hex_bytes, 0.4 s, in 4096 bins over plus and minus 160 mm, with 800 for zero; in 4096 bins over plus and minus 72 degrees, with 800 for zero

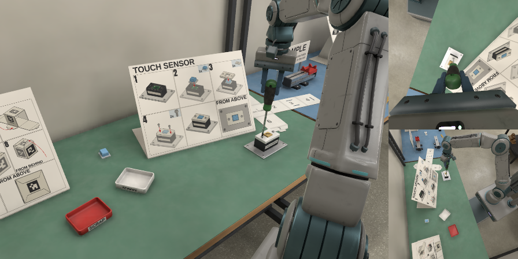R 240 408 864, 0 100 0, -95 0 32, 31. Base. Camera 636, 1 54 84, 100 -2 0

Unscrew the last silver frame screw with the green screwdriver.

7ED7ED75880F80396BC3A800800800
